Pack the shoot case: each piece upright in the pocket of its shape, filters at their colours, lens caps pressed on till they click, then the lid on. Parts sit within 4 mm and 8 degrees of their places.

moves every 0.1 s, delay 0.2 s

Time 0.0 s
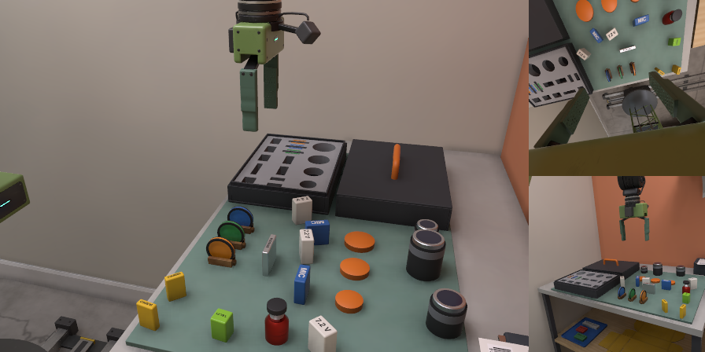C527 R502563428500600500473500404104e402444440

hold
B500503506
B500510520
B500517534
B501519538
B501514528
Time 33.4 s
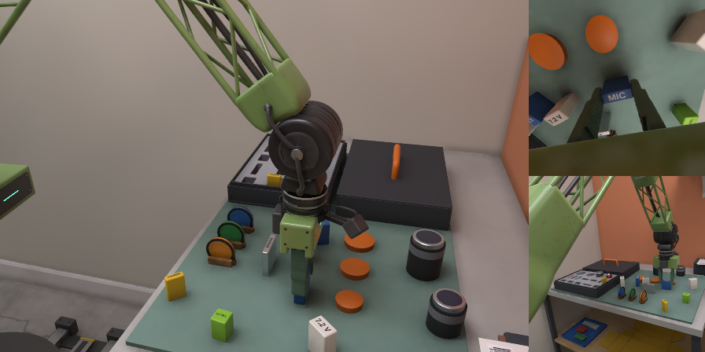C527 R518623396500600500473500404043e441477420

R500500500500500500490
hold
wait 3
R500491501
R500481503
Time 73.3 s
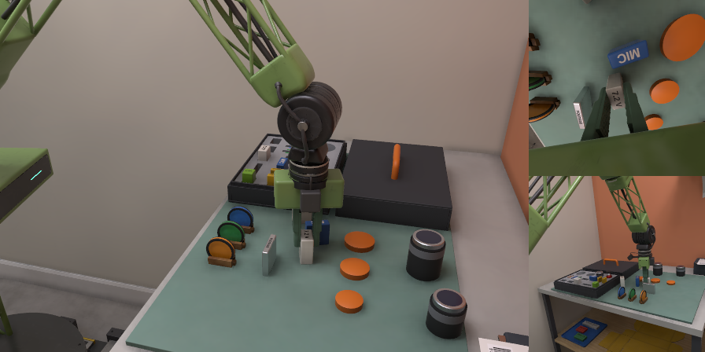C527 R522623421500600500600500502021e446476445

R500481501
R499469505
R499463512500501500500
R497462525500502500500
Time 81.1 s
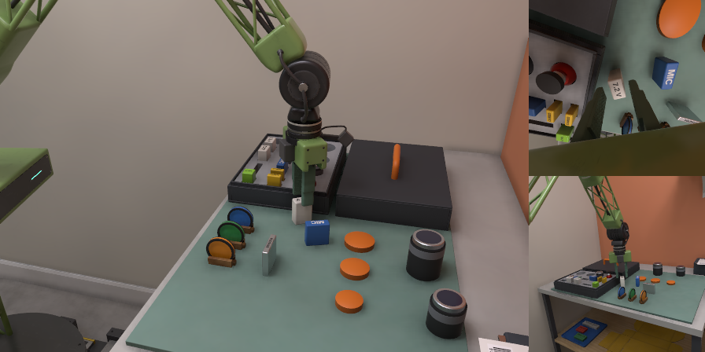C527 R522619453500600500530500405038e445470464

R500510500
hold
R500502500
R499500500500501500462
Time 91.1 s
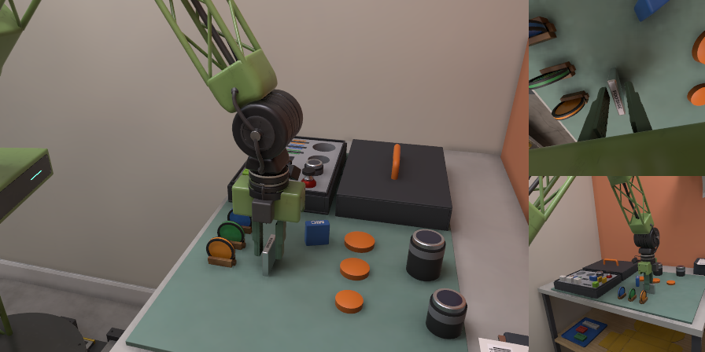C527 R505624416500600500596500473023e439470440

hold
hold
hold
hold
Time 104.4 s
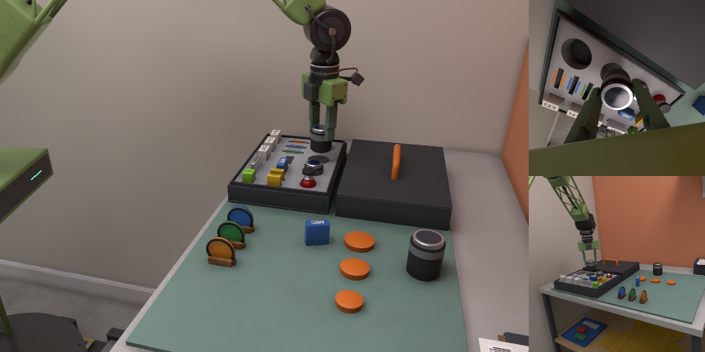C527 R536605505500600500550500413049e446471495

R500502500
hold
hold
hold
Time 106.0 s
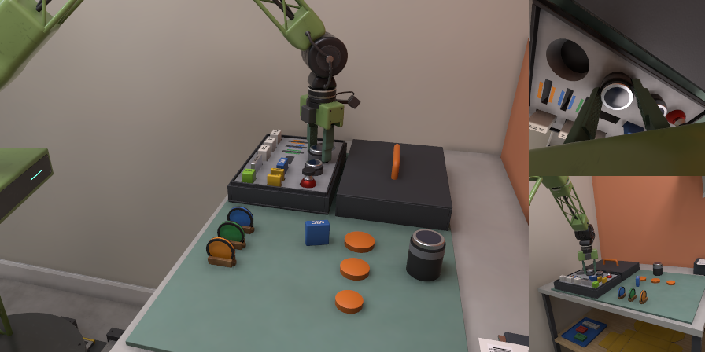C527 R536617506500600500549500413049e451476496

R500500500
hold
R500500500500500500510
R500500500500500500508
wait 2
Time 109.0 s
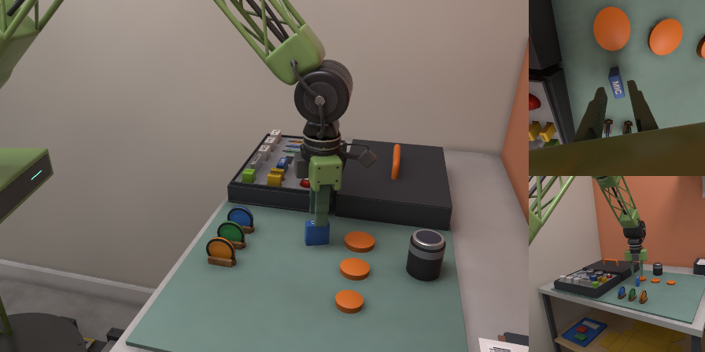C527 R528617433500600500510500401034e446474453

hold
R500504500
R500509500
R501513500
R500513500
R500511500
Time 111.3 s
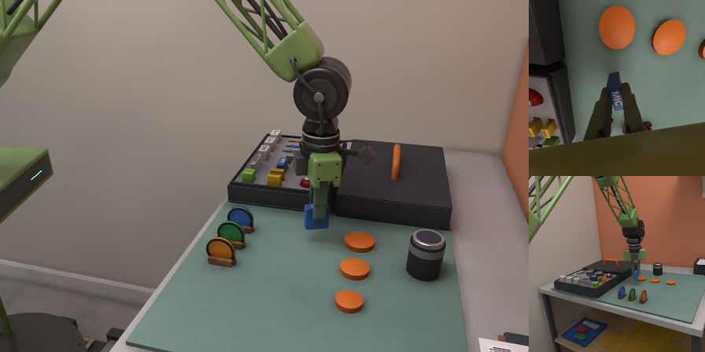C527 R527611437500600500516500401017e443470455

R495477538500482500500
R495483539500482500500
R495491539500482500500
R495495539500481501500
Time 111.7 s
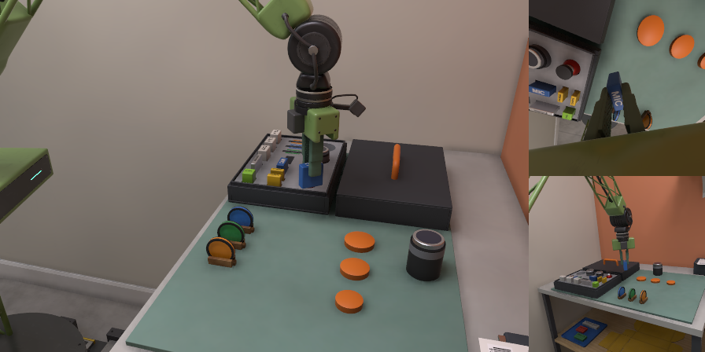C527 R525600453500600500541500409017e437463465

R495497539500481501500
R495499539501482500500
R494500539501482500500
R495500539500481500500
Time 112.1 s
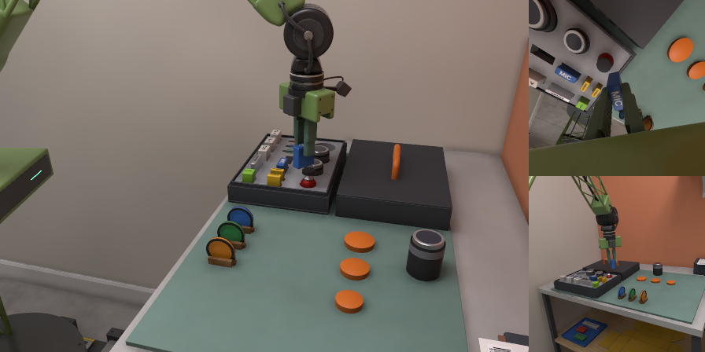C527 R523598470500600500564500423017e435460475

R495502539500481500500
R495503539500482500500
R495505539501482500500
R495508539501482500500
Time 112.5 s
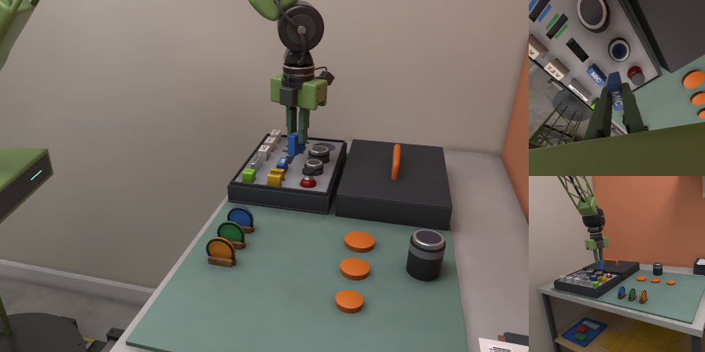C527 R520599486500600500583500444017e434459485

R495512536500483500500
R496517533500484500500
R497520523500489500500
R498519513500494500500
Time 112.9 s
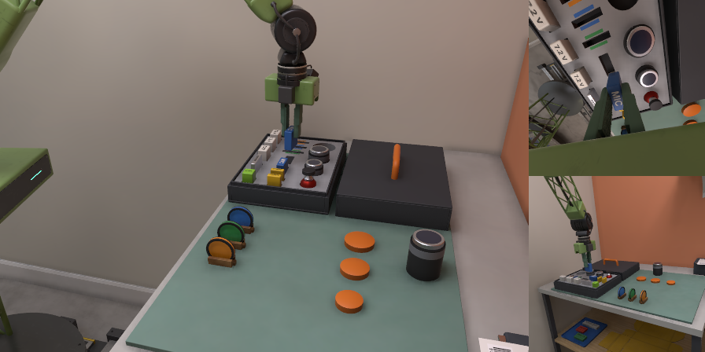C527 R518604502500600500595500468017e435461494

R499514505
R500508502
R500503500
hold
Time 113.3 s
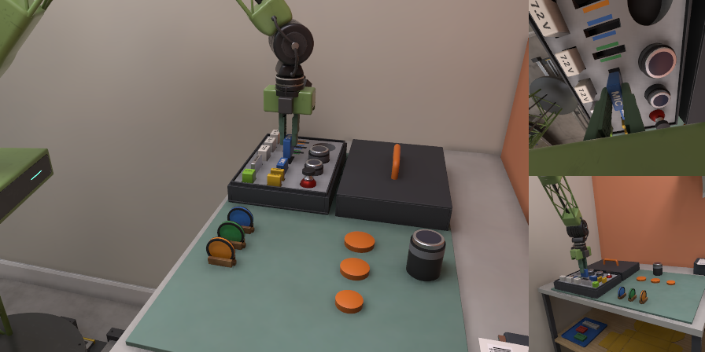C527 R518611506500600500596500473017e438464496

hold
hold
R500503500
R500506500
R500507500
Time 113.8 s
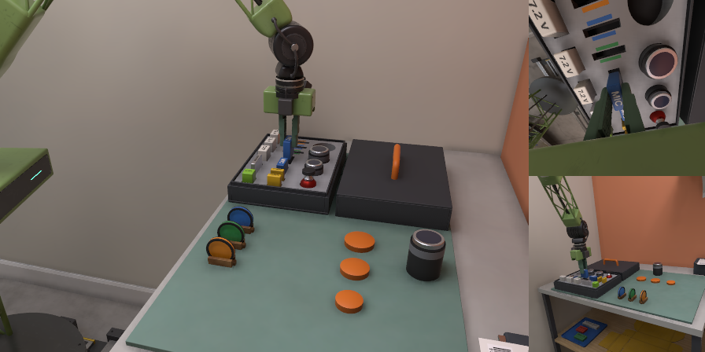C527 R518611506500600500596500473017e439464496

R500507500
R500511500
R500514500
R500512500
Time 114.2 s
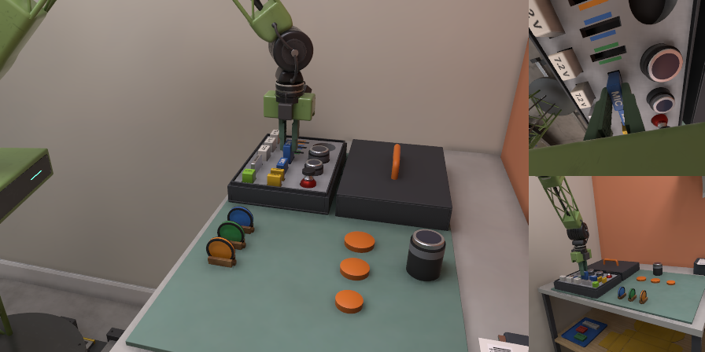C527 R518615506500600500596500473017e441466496

R500508500
hold
hold
hold
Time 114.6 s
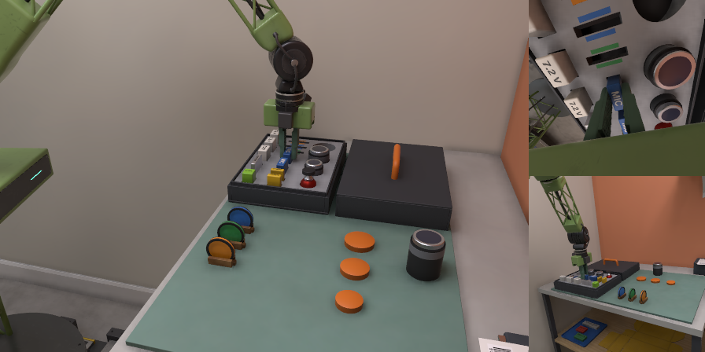C527 R518619506500600500596500473017e443468497

R500500500500499500510
R500500500500499500508
hold
hold
R500498500
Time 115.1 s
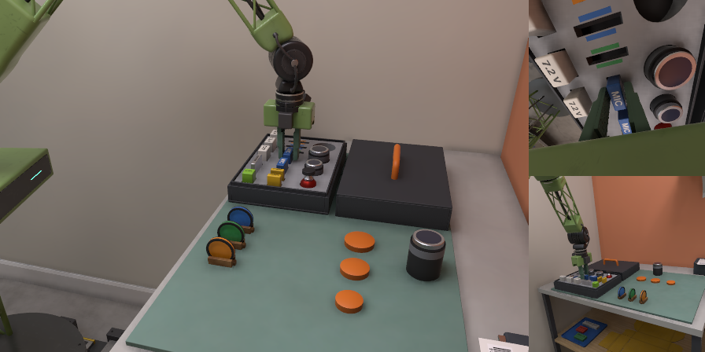C527 R518619506500600500596500474025e443468497

R500485500
R501470499500501500500
R505461490500503500500
R512462478500505500506
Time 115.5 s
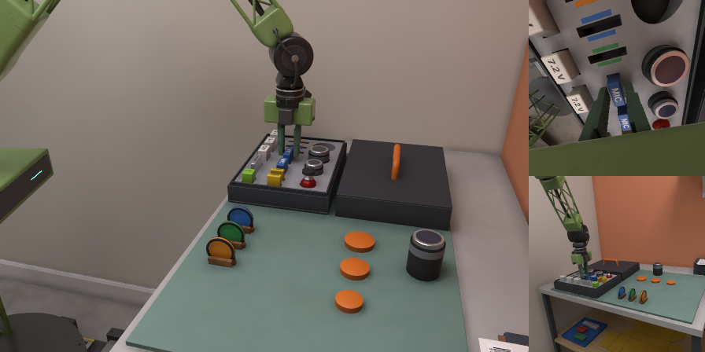C527 R518612506500600500596500473025e439465496

R519470466500508500500
R522481459500510500512
R525491455500511500500
R526495454500511500506
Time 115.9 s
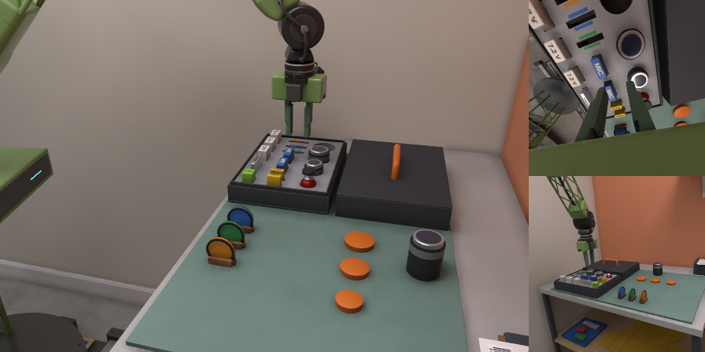C527 R525599492500600500593500463037e437462488

R526498453500511500500
R526500453500511500506
R526500453500511500500
R526501453500511500506
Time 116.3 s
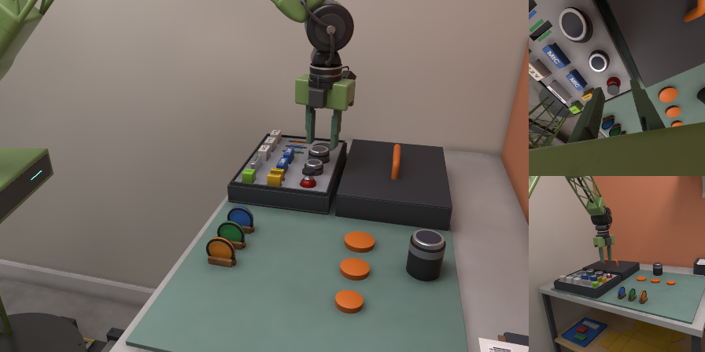C527 R536598472500600500585500448048e443467476

R526501453500511499500
R525500453499511499506
R525500454499511500500
R526501454500511500506
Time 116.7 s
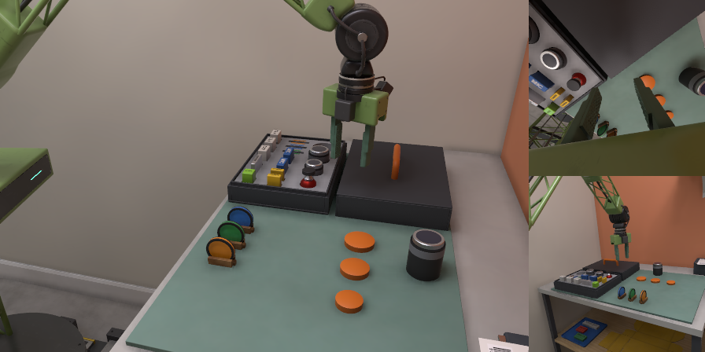C527 R548598452500600500575500434060e450475465

R526501453500511500500
R526502453499511499506
R526504454499511499500
R525507455500510500500
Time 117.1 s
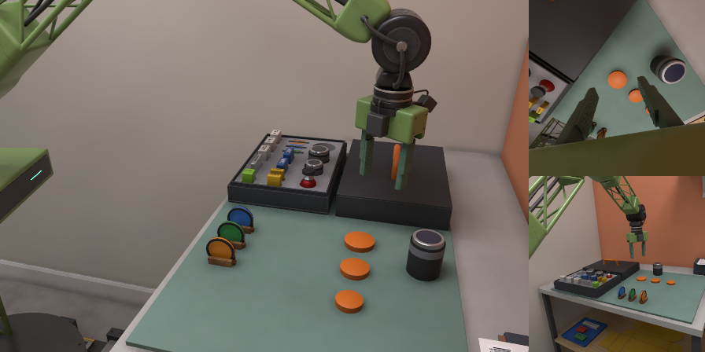C527 R559598432500600500563500423071e457486454

R523513459500509500500
R519517465500508499500
R513519477500506499500
R507518487
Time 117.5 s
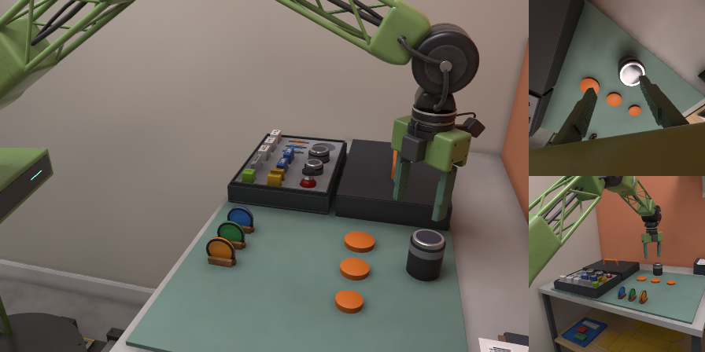C527 R569603414500600501552501414072e465500443

R503512496499501500500
R501507499
hold
R500501500
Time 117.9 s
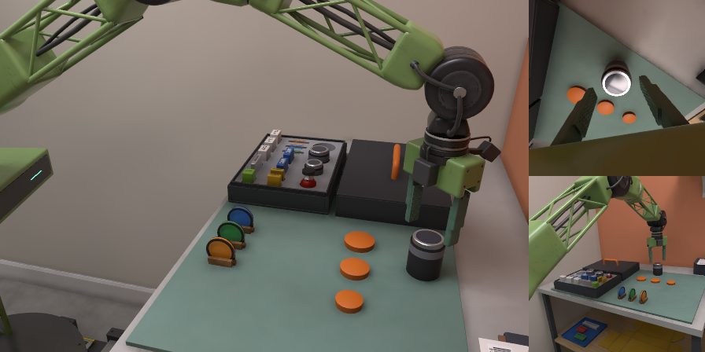C527 R571609411500600500549500413072e467505441

hold
hold
R500505501
R500511501
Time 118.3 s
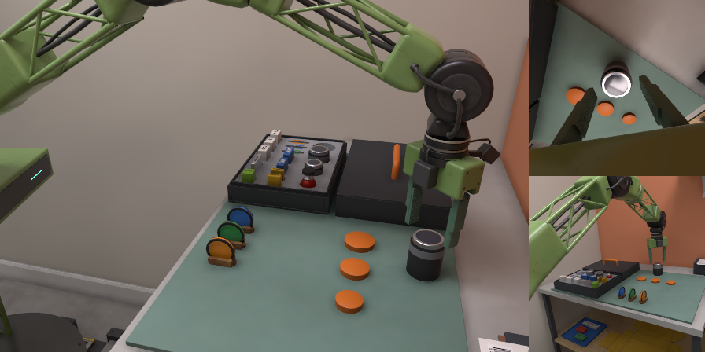C527 R571609411500600500549500413072e467505441

R500517500
R499519500
R500517500
R500512500
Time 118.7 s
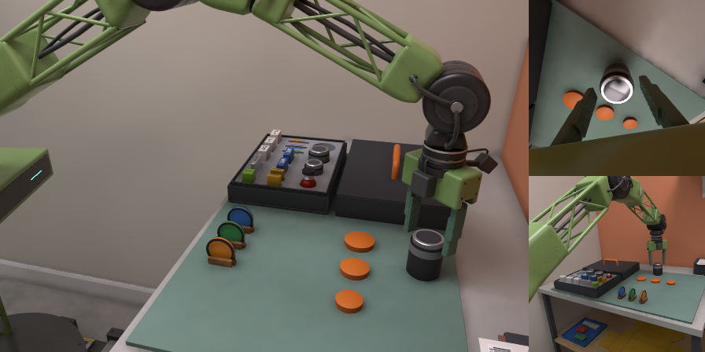C527 R571615411500600500549500413072e469507440

R500506500
R500502500
R500501500500500500460
R500500500500500500460
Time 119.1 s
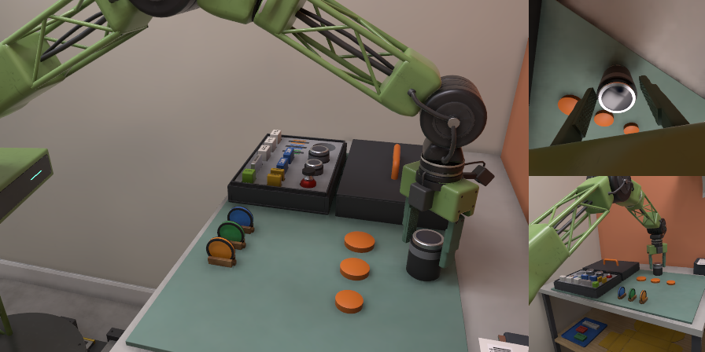C527 R571619411500600500549500413072e470509440

R500500500500500500460
R500500500500500500460
R500500500500500500490
R500500500500500500490
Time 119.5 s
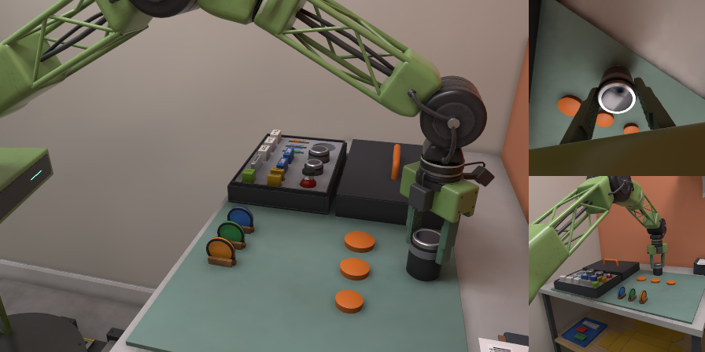C527 R571619411500600500549500413055e470509440

R500500500500500500490
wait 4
R500491501
R499480502
R498466508
R496458515
R493458527
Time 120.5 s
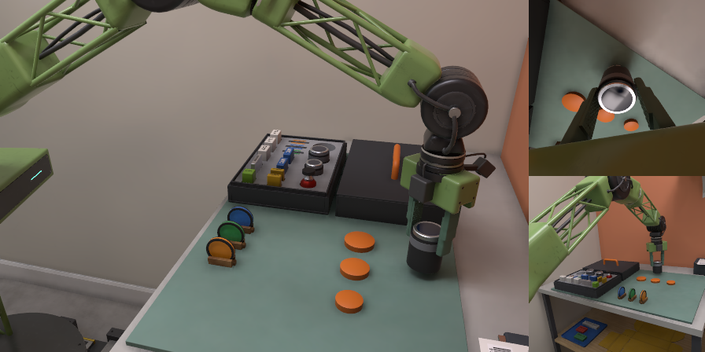C527 R571611412500600500549500413055e467505442

R490465537
R489476545
R488483549
R487490551
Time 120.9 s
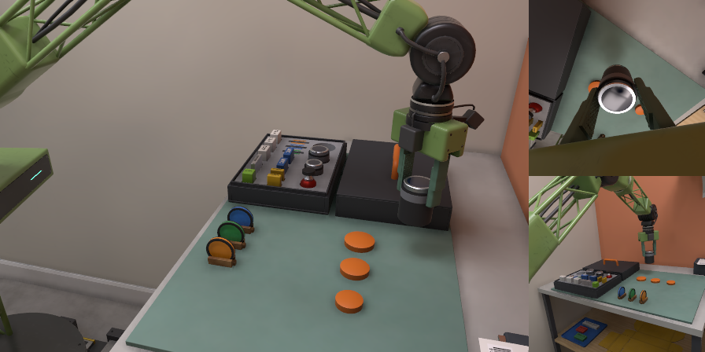C527 R567597427500600500549500413055e461492451

R486495552
R487498553
R487499553
R487498552
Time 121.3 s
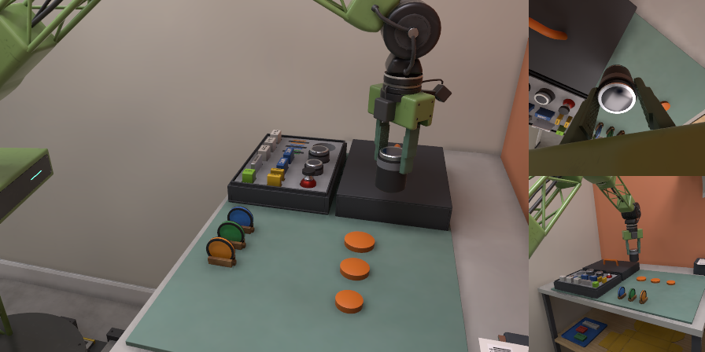C527 R561595450500600500549500413055e457483464

R486498552
R487498552
R487499552
R487499552
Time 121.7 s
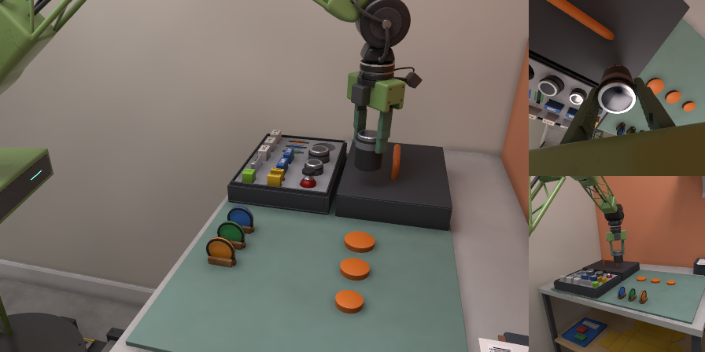C527 R555594473500600500549500413055e453477477

R487499552
R486499552
R487500552
R486502552
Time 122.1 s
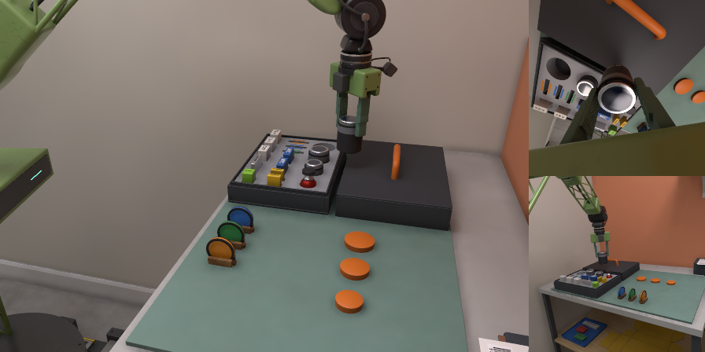C527 R549594495500600500549500413055e449473489

R487505551
R488510547
R490514540
R493516527
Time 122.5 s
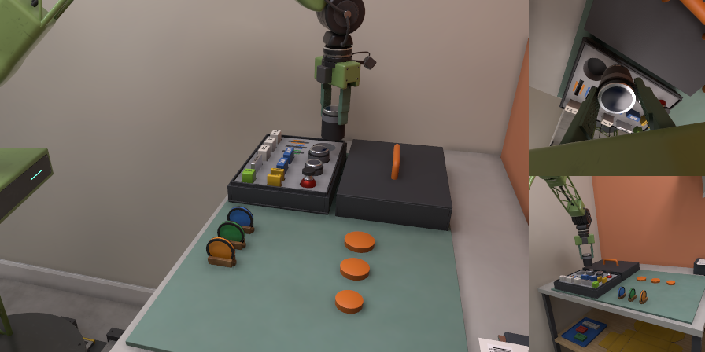C527 R543597517500600500549500413055e447472502

R496516514
R499513506
R499507502
hold
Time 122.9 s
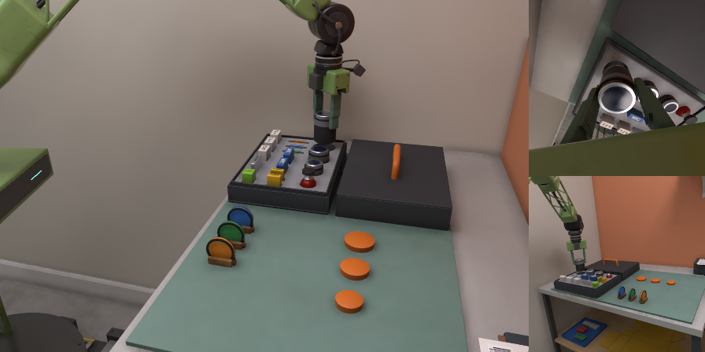C527 R541604525500600500549500413055e448475507

hold
hold
R501502500
R501506499
R500507499
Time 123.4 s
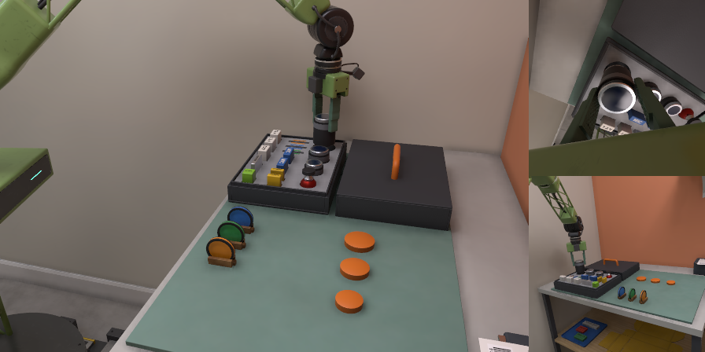C527 R541605525500600500549500413055e449475507

R499506500
R499507500
R500509500
R500509500
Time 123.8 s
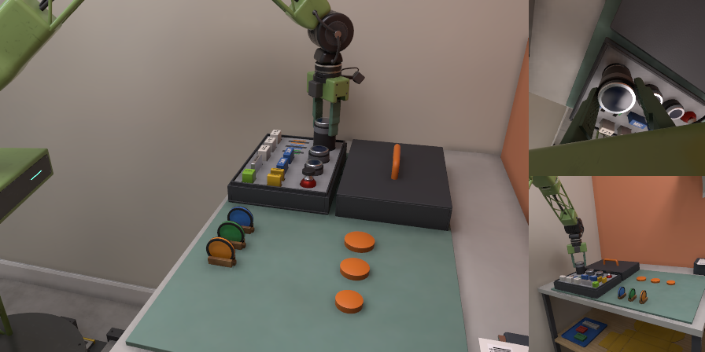C527 R541608525500600500549500413055e450477507

R500509500
R500510500
R500510500
R500508500
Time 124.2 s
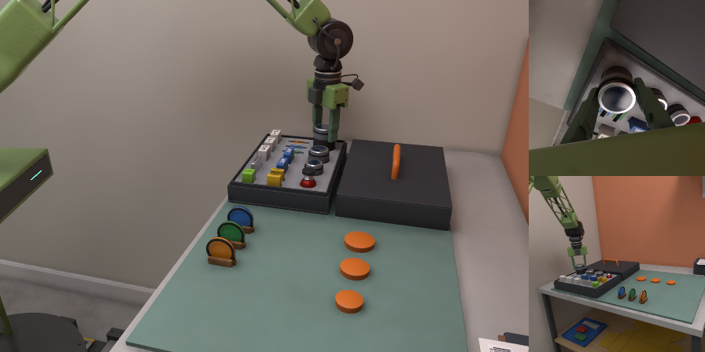C527 R541613525500600500549500413055e452479507

R500506500
hold
R500500500
hold
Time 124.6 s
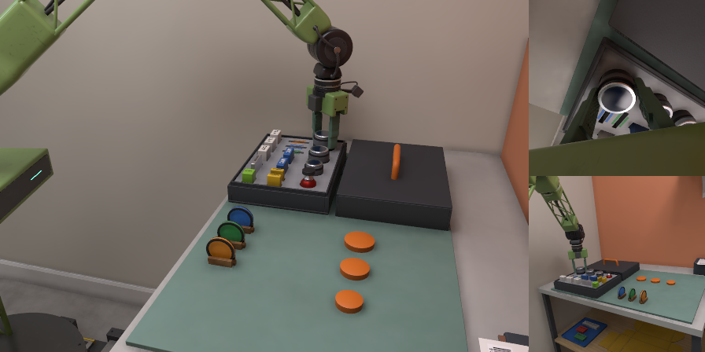C527 R541617525500600500549500413055e453480507

hold
R500500500500500500510
R500500500500500500508
hold
hold
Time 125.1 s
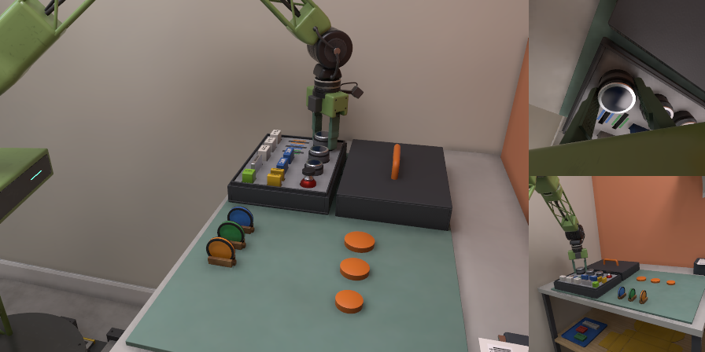C527 R541617525500600500549500413063e453480507

R500491500
R500475500
R494466490500502500495
R484470472500506500500
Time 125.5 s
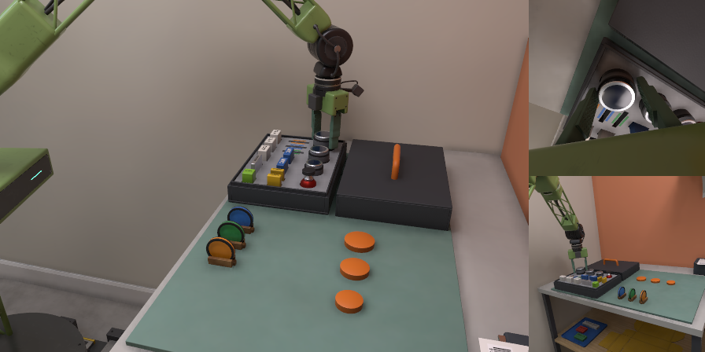C527 R541612525500600500549500413063e451478507

R477480458500509500496
R474488453500510500500
R473494451500511500495
R472497450500511500500
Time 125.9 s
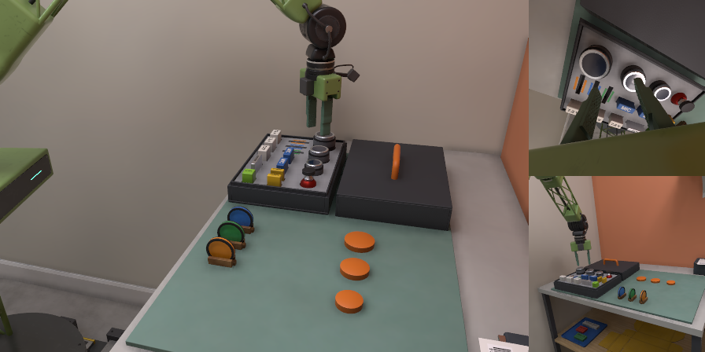C527 R533602509500600500539500408055e442468497

R472499450500510501496
R473500451500511501500
R473500450500511501495
R472499450500511500500
